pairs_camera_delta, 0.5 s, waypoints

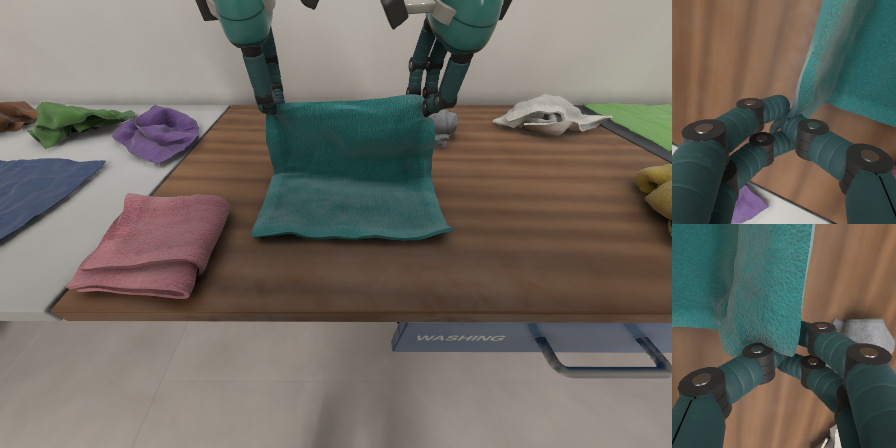R 126 -168 338, 0 42 91, -17 -89 41, 0, tips 0 -4 146, 12 7 148, -12 1 146. L -93 -175 337, 0 41 91, 16 90 -40, 0, tips 0 6 146, 12 -5 148, -12 4 144. Base. Head 0 45. Camera 1033, 0 -71 -71

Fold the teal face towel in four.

R: position x=+1 y=-2 z=+26 rotation rx=-0.4 ry=+0.1 rz=+0.1 thumb thumb_x=+0 thumb_y=+18 thumb_z=-10 index index_x=+0 index_y=-17 index_z=-8 middle middle_x=+0 middle_y=-11 middle_z=-6 | L: position x=-1 y=-2 z=+26 rotation rx=-0.9 ry=+0.0 rz=+0.1 thumb thumb_x=+0 thumb_y=-17 thumb_z=-9 index index_x=+0 index_y=+17 index_z=-8 middle middle_x=+0 middle_y=+7 middle_z=-4 | base forward=+0 left=+0 turn_left=+0.0
